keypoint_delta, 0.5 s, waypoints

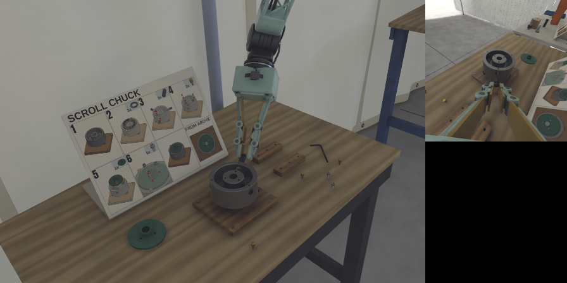R 41 646 903, -23 71 -67, -95 0 32, 14. Camera 1597, -5 56 83, 100 8 0

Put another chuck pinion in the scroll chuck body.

R497501492497500501506500497
